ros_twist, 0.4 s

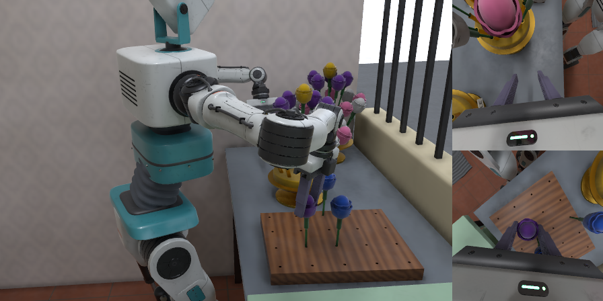R 288 -331 156, -7 16 -98, 93 36 0, 53. L 479 179 142, -11 -40 -91, -96 27 -1, 54. Base. Camera -320 -1118 704, 41 84 -36, 89 -45 -3

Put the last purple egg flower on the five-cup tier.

right_twist: {linear: {x: 0.001, y: 0.005, z: 0.156}, angular: {x: 0.04, y: -0.02, z: 0.00}}
right_gripper: {position: 0.049}
left_twist: {linear: {x: 0.000, y: 0.000, z: 0.000}, angular: {x: 0.00, y: 0.00, z: 0.00}}
left_gripper: {position: 0.054}
cmd_vel: {linear: {x: 0.000, y: 0.000}, angular: {z: 0.000}}
